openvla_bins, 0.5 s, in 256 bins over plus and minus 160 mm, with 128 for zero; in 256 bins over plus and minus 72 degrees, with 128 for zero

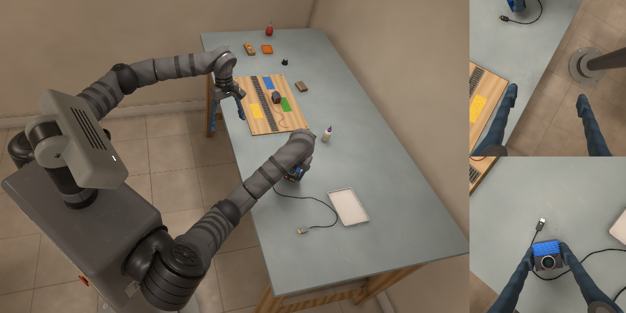R 224 64 1252, 4 42 91, 88 42 -23, 48. L -29 -133 1248, 5 77 64, -85 37 -38, 124. Camera 1060, 9 -61 -79

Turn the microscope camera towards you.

55 100 151 134 85 74 79 128 128 128 128 128 128 255
